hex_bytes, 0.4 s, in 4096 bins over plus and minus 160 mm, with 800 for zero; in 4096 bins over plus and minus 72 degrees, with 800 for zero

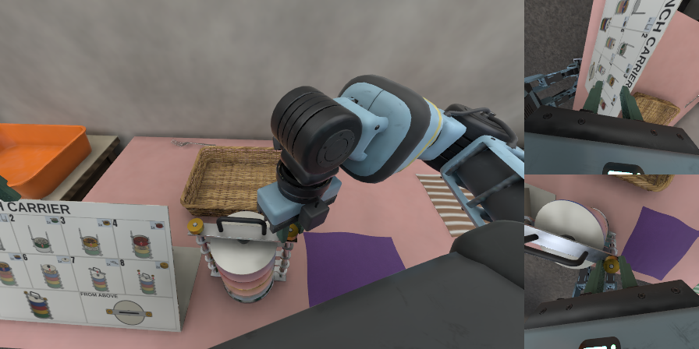R 50 330 183, -1 100 0, 87 1 49, 26. L -375 239 169, 0 100 0, -7 0 100, 32. Base. Head -18 46. Camera 1370, 0 72 70, 100 0 0

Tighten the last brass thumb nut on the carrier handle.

7FF7FF8007F980CBD6CB0800800800800800800B4B800800800800800
